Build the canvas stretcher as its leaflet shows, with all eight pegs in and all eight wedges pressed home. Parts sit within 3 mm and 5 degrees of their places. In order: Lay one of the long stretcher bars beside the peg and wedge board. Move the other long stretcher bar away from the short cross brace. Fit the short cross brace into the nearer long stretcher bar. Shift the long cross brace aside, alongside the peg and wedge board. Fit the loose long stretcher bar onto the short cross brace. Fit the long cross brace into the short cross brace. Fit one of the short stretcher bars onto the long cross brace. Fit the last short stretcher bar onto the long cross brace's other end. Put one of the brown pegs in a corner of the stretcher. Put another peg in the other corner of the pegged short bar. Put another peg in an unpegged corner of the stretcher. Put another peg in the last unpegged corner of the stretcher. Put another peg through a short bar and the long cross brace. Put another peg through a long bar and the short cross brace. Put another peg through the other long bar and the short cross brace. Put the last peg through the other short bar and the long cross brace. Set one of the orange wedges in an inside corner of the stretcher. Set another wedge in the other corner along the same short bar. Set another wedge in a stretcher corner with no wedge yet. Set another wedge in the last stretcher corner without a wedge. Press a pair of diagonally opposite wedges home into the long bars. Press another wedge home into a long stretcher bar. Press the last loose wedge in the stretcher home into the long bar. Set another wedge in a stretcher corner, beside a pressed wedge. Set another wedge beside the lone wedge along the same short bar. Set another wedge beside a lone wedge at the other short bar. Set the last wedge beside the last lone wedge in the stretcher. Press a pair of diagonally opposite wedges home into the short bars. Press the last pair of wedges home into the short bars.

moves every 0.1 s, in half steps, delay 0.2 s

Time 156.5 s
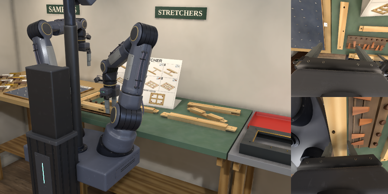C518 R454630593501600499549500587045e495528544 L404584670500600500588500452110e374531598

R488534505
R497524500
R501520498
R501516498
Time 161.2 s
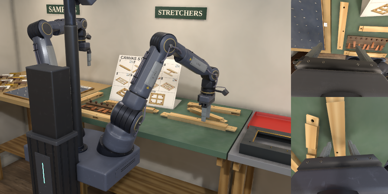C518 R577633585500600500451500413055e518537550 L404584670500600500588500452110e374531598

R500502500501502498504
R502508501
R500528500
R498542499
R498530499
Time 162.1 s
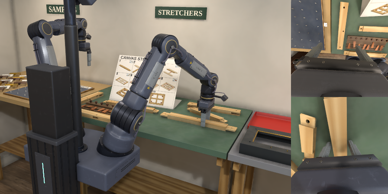C518 R577640585500600500450500413059e520539552 L404584670500600500588500452110e374531598

R498498499500500500460
R498498499500500500460
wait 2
R500500497500500500460
R500496497500500500490
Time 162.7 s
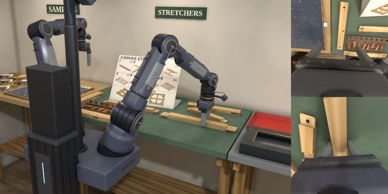C518 R577640585500600500450500413045e520539552 L404584670500600500588500452110e374531598

R500478497500500500490
R495456496500500500490
R478444476500498500500
R459444452500496500500
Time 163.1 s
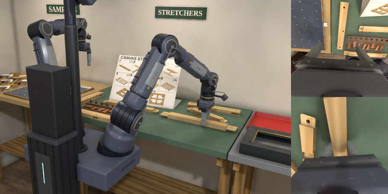C518 R577637585500600500450500413045e519537550 L405584670500600500588500452110e374531598

R441460427500494500500
R429480411500492500500
R422494406500492500500
R423498409499492502500
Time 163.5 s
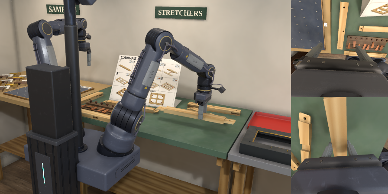C518 R567628573501600500453500412045e510531529 L404584670500600500588500452110e374531598

R427506413499492502500
R434516420499494502500
R451532440499496502500
R468542463499496502500
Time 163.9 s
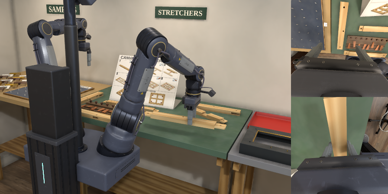C518 R553628556501600500458501409045e505532507 L404584670500600500588500452110e374531598

R484538481
R495526493
R500522497
R498520499
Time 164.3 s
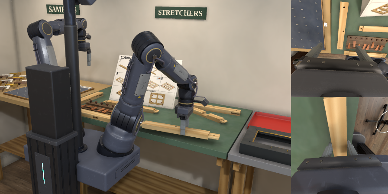C518 R545637547500600499461499408045e502534500 L404584670500600500588500452110e374531598

R498512499
hold
hold
R500500497500500500510 L500500497500500500460
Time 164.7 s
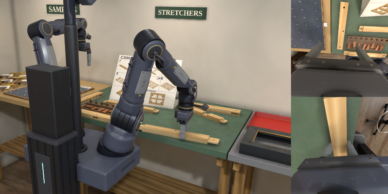C518 R545640547500600500461500408045e503533503 L404584670500600500588500452110e374531598

L498498499500500500460
L498498499500500500460
hold
L498500499500500500460
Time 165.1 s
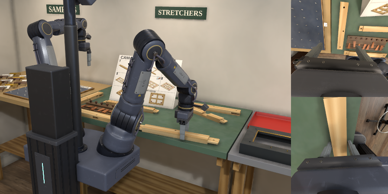C518 R545641547500600500461500408055e503533503 L404584670500600500588500452104e374531598

L498500499500500500460
L498498499500500500473
L500498497
R500496500 L504502495501502498500
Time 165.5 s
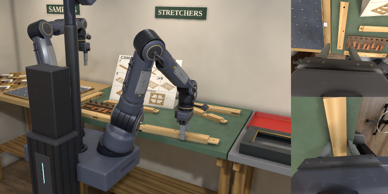C518 R545641547500600500461500408055e503533503 L404584670500600500588500452048e374531599

R500478500 L526514488501514498500
R500456503501498498500 L553526477500528500500
R510442513500480500500 L578538469500540500500
R522440527500460500500 L593546464500550500500
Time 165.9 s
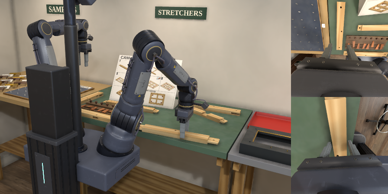C518 R546636548501600500461500408055e502534499 L410587668500600500582500443048e374530598

R535460540500444500500 L600550462500554500500
R539486546499436502500 L599550460500552500500
R541496550499432502500 L599550460500550500500
R543498552500430500500 L600552459500552500500
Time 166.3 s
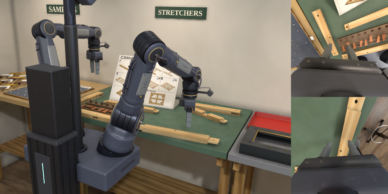C518 R552627555500600500499500400055e505533505 L432598660500600500554500416048e380530602

R541500550502430501500 L600550459500552497500
R541500548502432501500 L596548461500550497500e563504522
R541500548500430500500 L599550460501552498500
R541500548500432500500 L599550460500552500500
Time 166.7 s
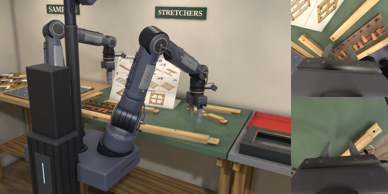C518 R561627565499600500543500410055e508531520 L451608652500600500523500403048e388531606

R540498549500430500500 L599550460500552500500
R541498550501430498500e522514563 L596550461500550497500
R540500549501430498500 L588550464500546497500
R538500548500432500500 L573550470500540500500
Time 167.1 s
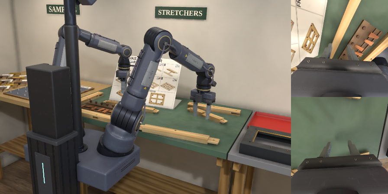C518 R572627578500600500586500449055e513533540 L476621643500600500479500402048e409534613

R541498548500432500500 L553550477500530500500
R541498548500430500500 L533546486501518498500
R540498549502430501500 L514528493500508497500
R538498548502432501500
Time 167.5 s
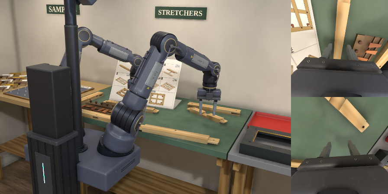C518 R581627588500600499600500498055e520538550 L488632638499600500457500410048e421540617

R540502549501430498500 L497500500
R538508548501432498500
R532522537500448500500
R522532527500462500500
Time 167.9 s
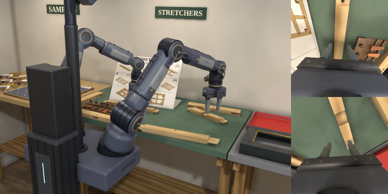C518 R590628599500600500588501547055e529545557 L489633638500600500456500410048e421540617

R510522513501480498500
hold
hold
hold
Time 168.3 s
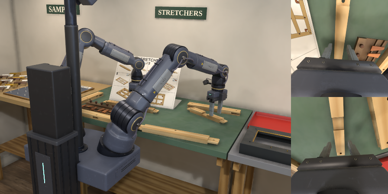C518 R593633603500600500578500562055e532550560 L489633638500600500456500410048e421540617

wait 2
R496498499
R494496500 L496498499
hold
L497498500
